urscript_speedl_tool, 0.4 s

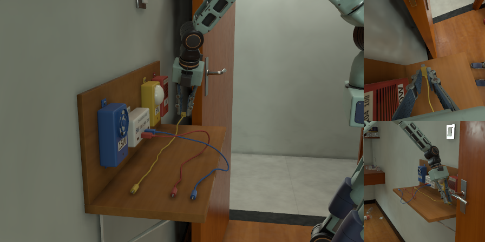R 7 296 1317, -8 90 44, 98 14 -11, 17. Camera 368, 0 25 97, 100 0 0

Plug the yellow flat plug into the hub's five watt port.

speedl(in_tool([0.016, 0.032, -0.228, 0.25, -0.07, -0.54]), a=5)
rq_move(255)
